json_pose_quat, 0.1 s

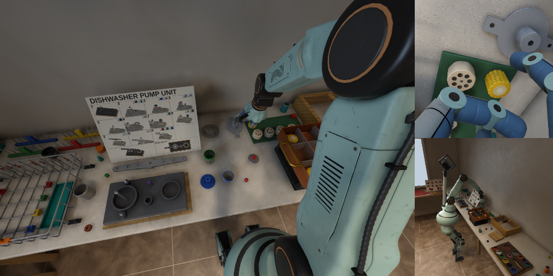R 474 -74 113, 19 -2 -98, 97 -16 19, 54, tips 0 28 102, 34 19 152, -33 19 148. Base. Head -10 55. Camera 44 198 674, 57 -10 -82, -17 -98 0
{"arm": {"position": [0.474, -0.074, 0.113], "rotation": [0.071, 0.758, 0.645, 0.065], "gripper": 0.054, "thumb": [0.000, 0.028, 0.102], "index": [0.034, 0.019, 0.152], "middle": [-0.033, 0.019, 0.148]}, "base": [0.000, 0.000, 0.000], "head": [-0.175, 0.959]}

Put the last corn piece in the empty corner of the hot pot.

{"arm": {"position": [0.508, -0.110, 0.099], "rotation": [0.070, 0.720, 0.686, 0.072], "gripper": 0.053, "thumb": [0.000, 0.028, 0.103], "middle": [-0.032, 0.018, 0.147]}, "head": [-0.173, 0.960]}
